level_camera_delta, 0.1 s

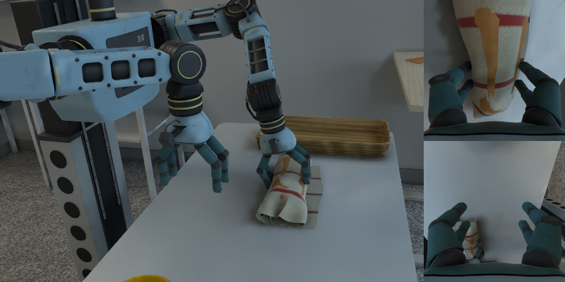R -64 354 648, 0 100 0, -93 0 37, 91, tips 19 -53 131, 19 54 131, -19 54 131, -19 -54 131. L 147 484 848, 22 97 -6, 93 -23 -28, 74, tips 18 48 131, 19 -42 131, -19 -45 131, -19 47 131. Base. Camera 530, -3 40 92, 100 9 0

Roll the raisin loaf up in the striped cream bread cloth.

R500500500500500500501t500500500i500501500m500500500r500500500 L509498497506500521484t501500500i500505500m500505500r500499500 B500500500
